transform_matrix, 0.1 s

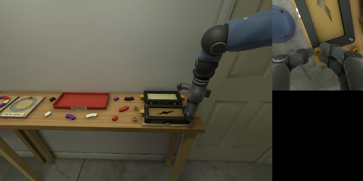R 605 -244 949, -1 1 -100, 93 -38 -1, 11, tips 0 -20 176, 15 14 178, -15 13 178. Base. Head 2 35. Camera 143 -3 1413, 82 3 -58, 3 -100 0
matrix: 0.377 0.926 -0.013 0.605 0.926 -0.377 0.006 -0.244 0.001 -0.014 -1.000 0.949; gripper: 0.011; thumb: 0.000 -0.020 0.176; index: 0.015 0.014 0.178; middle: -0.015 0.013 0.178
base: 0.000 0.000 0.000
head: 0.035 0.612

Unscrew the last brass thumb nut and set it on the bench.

matrix: 0.390 0.921 -0.009 0.606 0.921 -0.390 0.008 -0.244 0.003 -0.011 -1.000 0.949; gripper: 0.012; thumb: 0.000 -0.021 0.176; index: 0.015 0.016 0.178; middle: -0.015 0.015 0.178
head: 0.033 0.613
